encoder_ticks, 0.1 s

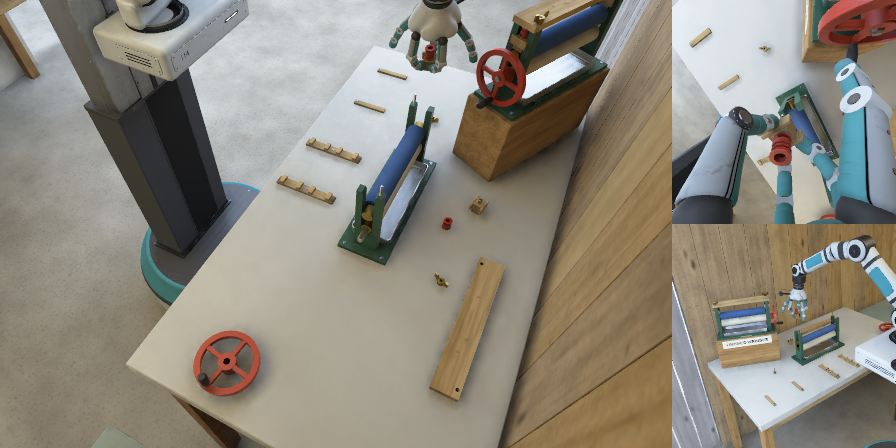R joints -11 36 80 12 62 88, 670 162 327, 0 18 -98, 13 -97 -18, 28, tips 0 -23 146, 89 -29 145, 12 18 145, -12 18 146, -89 -29 145. Torso joints 790. Base. Camera 889 -725 928, -27 53 -80, 89 45 0
1926,2459,2960,2183,2758,3048,28,0,-23,146,89,-29,145,12,18,145,-12,18,146,-89,-29,145,790,0,0,2048

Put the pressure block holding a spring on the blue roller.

1941,2504,2976,2201,2701,3075,14,0,2,130,89,-29,145,7,-1,135,-6,-5,133,-89,-29,146,790,0,0,2048
